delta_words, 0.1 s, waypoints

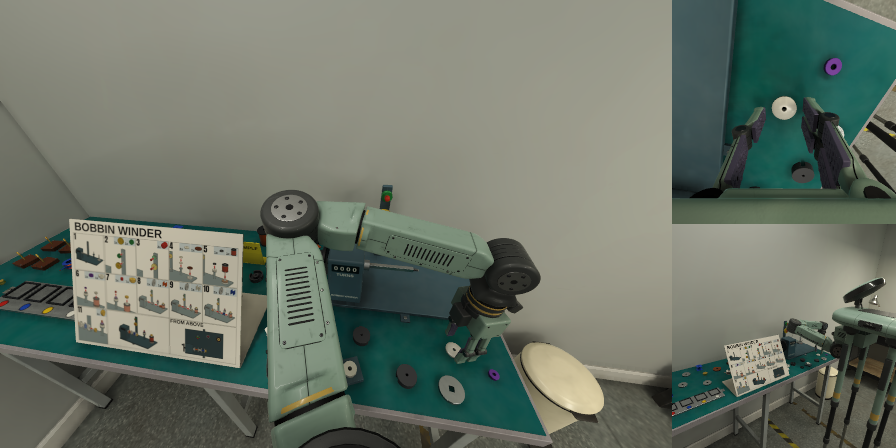R 278 514 256, 0 100 0, 14 0 -99, 47. Base. Camera 554, 0 58 81, 100 0 0

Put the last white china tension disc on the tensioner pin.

R down 20 tipaway 0 B500500500
